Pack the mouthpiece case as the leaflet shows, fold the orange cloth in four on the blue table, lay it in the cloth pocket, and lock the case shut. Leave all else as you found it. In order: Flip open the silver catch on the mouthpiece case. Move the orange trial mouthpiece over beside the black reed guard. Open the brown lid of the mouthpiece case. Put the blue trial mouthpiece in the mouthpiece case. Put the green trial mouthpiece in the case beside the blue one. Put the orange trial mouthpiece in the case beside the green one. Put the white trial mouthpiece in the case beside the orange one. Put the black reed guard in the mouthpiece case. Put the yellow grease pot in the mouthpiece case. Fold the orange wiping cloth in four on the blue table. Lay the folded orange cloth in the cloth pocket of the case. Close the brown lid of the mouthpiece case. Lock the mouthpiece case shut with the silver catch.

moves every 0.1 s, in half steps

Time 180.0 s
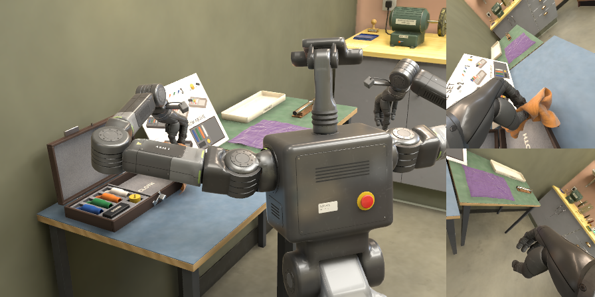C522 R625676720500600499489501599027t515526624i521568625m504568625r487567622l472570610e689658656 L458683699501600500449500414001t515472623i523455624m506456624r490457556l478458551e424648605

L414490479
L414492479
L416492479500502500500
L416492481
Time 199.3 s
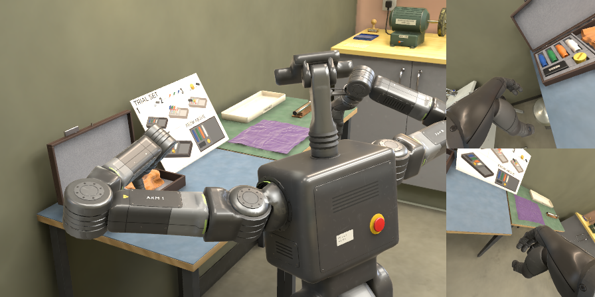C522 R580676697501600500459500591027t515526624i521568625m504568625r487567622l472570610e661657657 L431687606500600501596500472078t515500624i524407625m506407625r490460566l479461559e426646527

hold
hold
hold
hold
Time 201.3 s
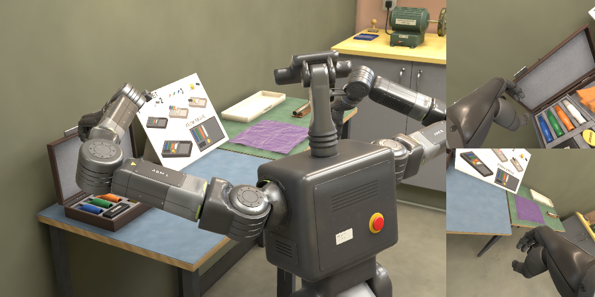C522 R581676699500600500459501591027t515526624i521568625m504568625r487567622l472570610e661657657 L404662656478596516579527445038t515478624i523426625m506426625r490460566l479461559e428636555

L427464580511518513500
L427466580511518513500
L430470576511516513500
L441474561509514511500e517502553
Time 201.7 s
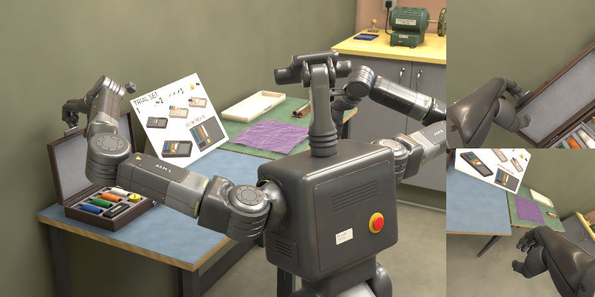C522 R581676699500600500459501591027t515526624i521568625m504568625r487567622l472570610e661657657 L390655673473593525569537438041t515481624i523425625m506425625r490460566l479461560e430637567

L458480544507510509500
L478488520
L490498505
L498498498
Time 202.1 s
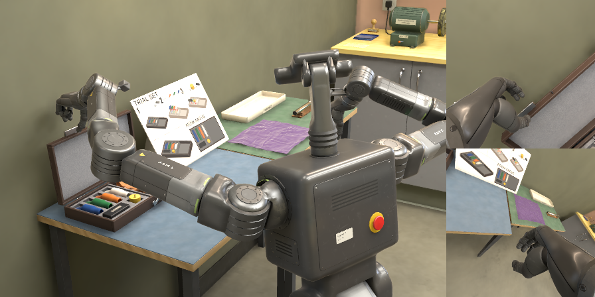C522 R581676699500600499459501591027t515526624i521568625m504568625r487567622l472570610e662657657 L385653677471592528566540437041t515481624i523425625m506425625r490460566l479461560e432637572

hold
hold
Rt500495500i500505500m500505500r500505500l500505500 L500514496
L500530496
Ri500504500 L500544496
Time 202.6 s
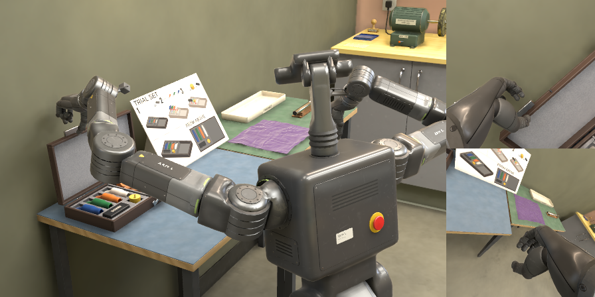C522 R581676699500600499459501591033t515523624i521571625m504571625r487571622l472574610e662657657 L385656677471592528566540437041t515481624i523425625m506425625r490460566l479461560e432639572

L504540496t500497500i500502500m500503500
L519516486496500494500t500495500i500504500m500505500
L536490475491500491500i500504500
L555478463491500491500t500500501i501500500m501500500e496478472
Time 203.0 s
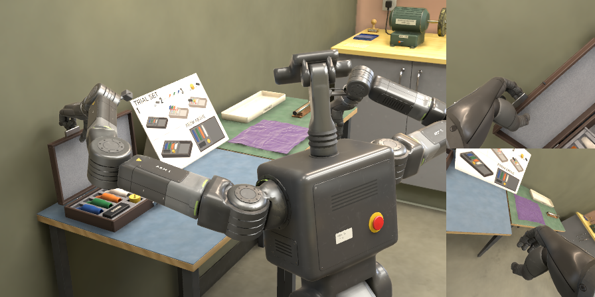C522 R580676699500600499459501591036t515521624i521572625m504573625r487572622l472575610e662657657 L389661675473593525567537436034t515477624i523427625m506429625r490460566l479461560e431640570

L569484456494500495500t501493499i500503499m500502499r500500499l500500499e492480458
L574498450502500502500t501483495i499508498m500507497r500500497l500500497e485494443
R496496496 L576506449511500509500t502476492i499512497m499511496l501500497e482506435
R480500496500498500500 L568518452520500518500t501484495m499508498r500500497e480518435
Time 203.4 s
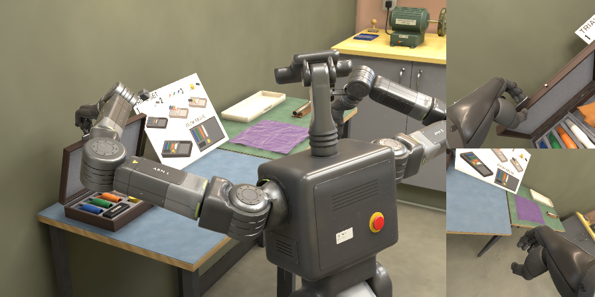C522 R581676699500600499459501591036t515521624i521572625m504573625r487572622l472575610e661657657 L403660666472593526567538436013t516463620i523434624m506435623r490460564l479461557e428638559

R459500495502494502500 L559524459524500526500t499513504i501497502m500495503r500500502l500500502e483524443
R429502494504488502500 L553530463527502530500t498521507i501493503r500500502l500500502
R407502490504484504500 L551534466526502528500t498520505
R391500489504482504500 L555542463524500526500t500507501i500498500r500500501l500500501
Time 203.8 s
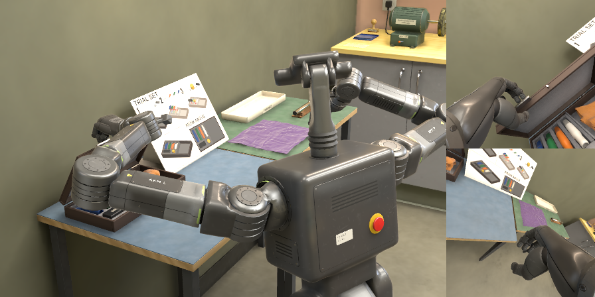C522 R568677698499600501453499588036t515521624i521572625m504573625r487572622l472575610e654656665 L413665659456580541558560445030t515475625i524430626m506431625r490460565l479461559e425644549

R389502489504482504500e423482561 L559556461520500520500i500501500
R389504487504482504500 L557568463513500513500t500498500
R391502487504482506500 L551572468t500499500
R389504487504482506500 L542576472
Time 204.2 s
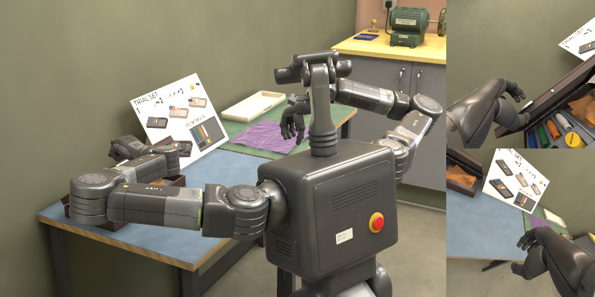C522 R546678696497600503442495582036t515521624i521572625m504573625r487572622l472575610e638654677 L424677653449570549551571452031t515477625i524431626m506430625r490460566l478461559e424652547

R389502489504484504500 L532570479e499526508
R389502489504484504500 L525560484
R391502489504482504500 L519550488
R393504489504482506500 L513544491
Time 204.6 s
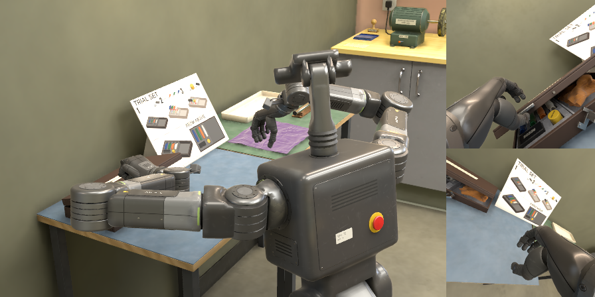C522 R524679694494600505433492574036t515521624i521572625m504573625r487572622l472575610e619653685 L429690649449571549551571451031t515476625i524431626m506430625r490460566l478461559e424657548

R391502489504482506500e409494518 L509540493t500499500
R391504489504482506500 L508534495
R391502489506482505500 L506530496
R393502489506482505500 L504526496
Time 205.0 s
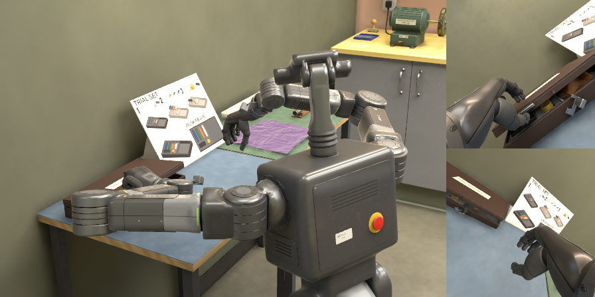C522 R502680693490599507425488565036t515521624i521572625m504573625r487572622l472575610e601653688 L430697648449571549551571451031t515476625i524431626m506430625r490460566l478461559e424662550

R393502491504484504500 L504526496t500498500e501506506
R393502491504484504500 L504518498t500498499
R399502491504484506500 L504510500
R419502493504486506500 L502506500
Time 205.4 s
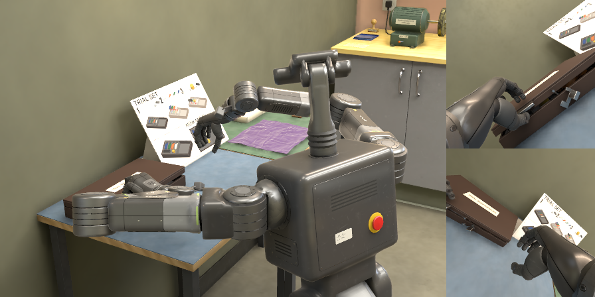C522 R480681691487599509418485556036t515521624i521572625m504573625r487572622l472575610e583653686 L431702648449571549551571451030t515475624i524431626m506430625r490460566l478461559e424663551

R443500495502490504500 L502506498
R472498498 L502506498
L504506500
L504506500
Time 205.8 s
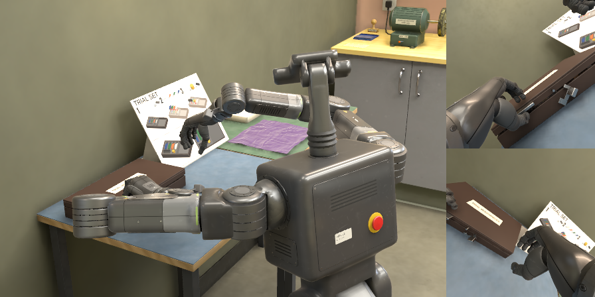C522 R472681691486599509416483552036t515521624i521572625m504573625r487572622l472575610e577654685 L431703648449571549551571451030t515475624i524431626m506430625r490460566l478461559e424664551

L504506500
hold
Lt500500501
Lt500501501
hold
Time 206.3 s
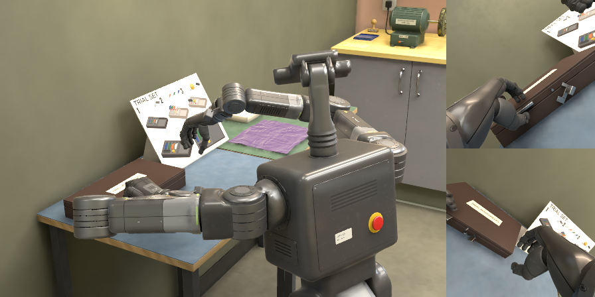C522 R472681691485599509416483552036t515521624i521572625m504573625r487572622l472575610e577654685 L431705648449571549551571451030t515476625i524431626m506430625r490460566l478461559e424664551

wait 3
R504496502 L504496500
R506496501e502494500
Re502494500
hold
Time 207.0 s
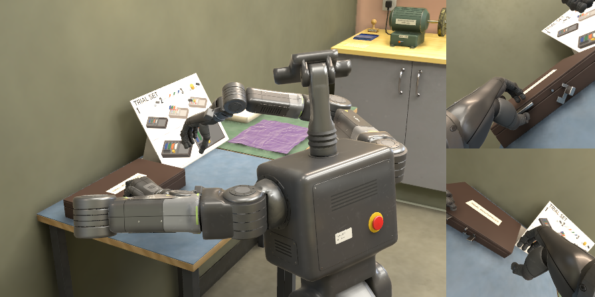C522 R473681691485599509416483552036t515521624i521572625m504573625r487572622l472575610e578653685 L431704648449571549551571451030t515476625i524431626m506430625r490460566l478461559e424664551

hold
hold
R486508503 L516496495500504500500t500504500i500496500m500496500
R466520507 L531494491500508500500t500509500i500490500m500491500
R439536513 L542494502500508500500t500514500i500485500m500486500
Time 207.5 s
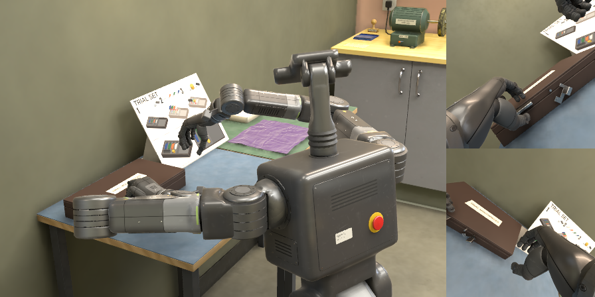C522 R470683692486599509416483552036t515521624i521572625m504573625r487572622l472575610e575654685 L434704647450571550550571450037t515479625i524427626m506427626r490460566l478461559e424664551

R419546519 L542496519500506500500t500516500i500485500m500485500
R410552522 L541498537500504500500e509502555
R411552520 L538500545e511500563
R429540516 L536498549e514502567
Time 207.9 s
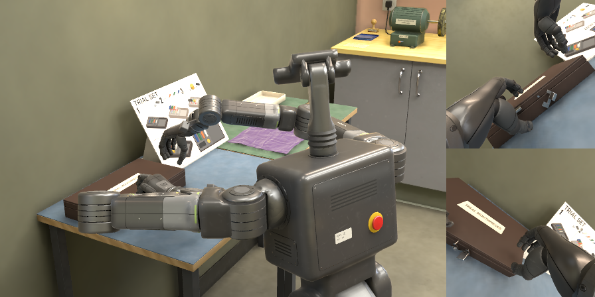C522 R453692696486599508416484552036t515521624i521572625m504573625r487572622l472575610e559659678 L441704653452571551549571449067t515494625i524413626m506412626r490460566l478461559e425665560

R451528510502500502500 L536498549e515506563
R476512506 L532500547e517508559
L530500546e519508553
R502498500 L526506544e518510547
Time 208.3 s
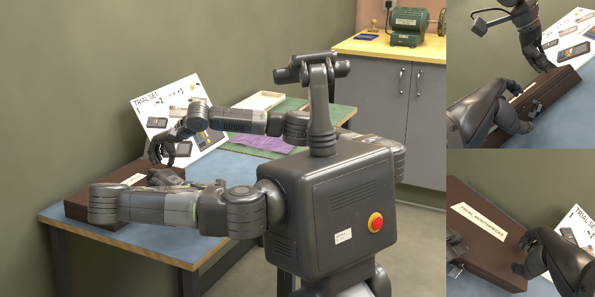C522 R446697697486599509416483552036t515521624i521572625m504573625r487572622l472575610e552661674 L447705663452571551549570448068t515495625i524412626m506412626r490460566l478461559e429666571

L522506544e520508544
R502498500 L519506540
L517504535
L512502521
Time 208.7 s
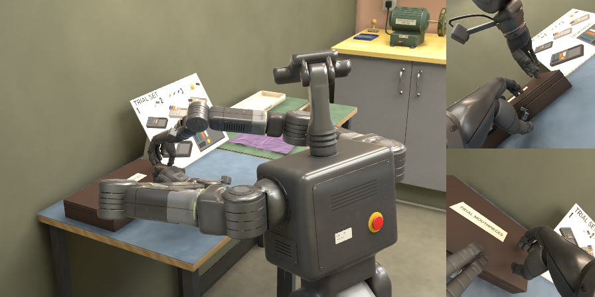C522 R446697697485598509416483552036t515521624i521572625m504573625r487572622l472575610e552661674 L451706671451571551549570448068t515495625i524412626m506412626r490460566l478461559e432668579

hold
hold
hold
hold
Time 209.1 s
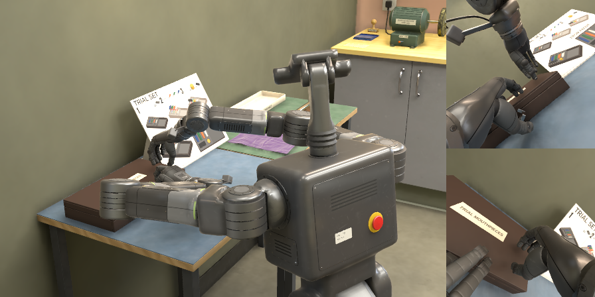C522 R446697697485598509416483552036t515521624i521572625m504573625r487572622l472575610e552661674 L451707672452571551549571448068t515495625i524412626m506412626r490460566l478461559e433668580

R502500500
R502510500
R502520498
R504522498
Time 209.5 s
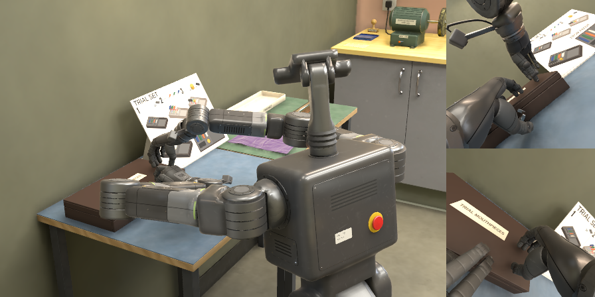C522 R446699697485598509416483552036t515521624i521572625m504573625r487572622l472575610e552662674 L451707672452571551549571448068t515495625i524412626m506412626r490460566l478461559e433668580

R504518498
R504518500
R502524500
hold
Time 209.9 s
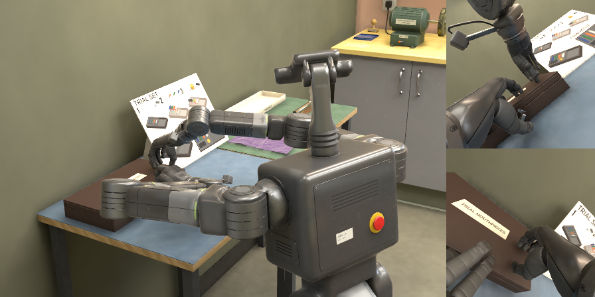C522 R446699697485598509416482552034t514523623i521572625m504573625r487572622l472575610e552663674 L451706672451571551549571449068t515495625i524412626m506412626r490460566l478461559e433668580

Rt501497501
hold
hold
Rt502496502
R500524502t502495502 L494498504
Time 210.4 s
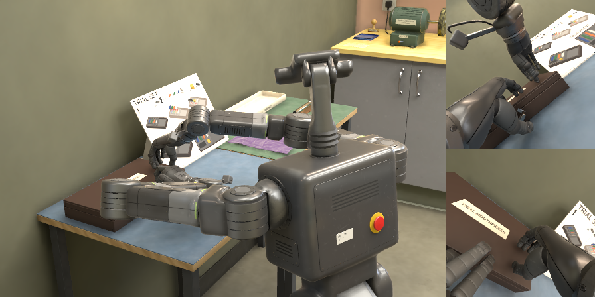C522 R446700697485599509416483552034t514523623i521572625m504573625r487572622l472575610e552663674 L451707672451571551549571448068t515495625i524412626m506412626r490460566l478461559e433669580

R500528502 L483498511
R500532500 L473496516
R500536500t502494502 L469492519
L473482512e493484493
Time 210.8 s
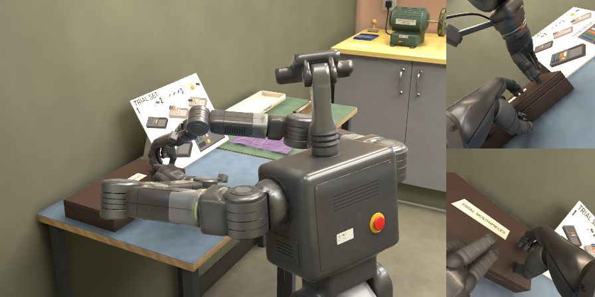C522 R446699697485598509416483552034t514523624i521572625m504573625r487572622l472575610e552663674 L447706674451571551549571449068t515495625i524412626m506412626r490460566l478461559e433668579

R500538502 L482474504e493478491
Rt502493502 L487468493t500498500e491478487
Rt502492501 L489468489e491482483
Rt502491501 L489476483e488486477
